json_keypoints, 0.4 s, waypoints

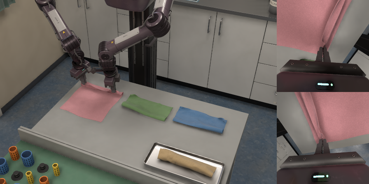R 389 -135 879, -17 0 -99, 95 -25 -16, 2. L 388 52 880, -16 1 -99, -96 -24 16, 2. Base. Camera 1716 819 2069, -71 -33 -62, -41 91 -1
{"right": {"points": [409.4, -134.7, 997.3, 378.7, -132.4, 880.8, 400.0, -137.9, 877.2]}, "left": {"points": [407.7, 50.7, 998.2, 377.3, 48.9, 881.5, 398.7, 54.2, 878.0]}, "base": [0.0, 0.0, 0.000]}

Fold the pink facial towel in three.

{"right": {"points": [443.4, -134.8, 990.9, 405.9, -130.8, 876.5, 423.4, -139.6, 872.3]}, "left": {"points": [440.8, 51.1, 992.0, 403.2, 46.6, 877.5, 423.3, 56.3, 872.8]}, "base": [0.0, 0.1, 0.000]}
